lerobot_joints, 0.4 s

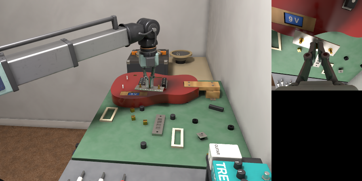R joints 49 96 166 179 0 -96 -65, 577 -603 114, 0 0 -100, 28 -96 0, 5. Torso joints 621. Base. Camera -322 -708 526, 88 16 -44, 16 -99 -5
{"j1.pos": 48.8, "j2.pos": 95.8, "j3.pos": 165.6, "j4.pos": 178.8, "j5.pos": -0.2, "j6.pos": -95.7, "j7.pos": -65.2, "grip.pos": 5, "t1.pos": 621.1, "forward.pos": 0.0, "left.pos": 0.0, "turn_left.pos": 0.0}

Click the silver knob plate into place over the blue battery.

{"j1.pos": 43.2, "j2.pos": 95.6, "j3.pos": 150.9, "j4.pos": 163.8, "j5.pos": -0.3, "j6.pos": -95.5, "j7.pos": -67.5, "grip.pos": 0, "t1.pos": 621.1, "forward.pos": 0.0, "left.pos": 0.0, "turn_left.pos": 0.0}
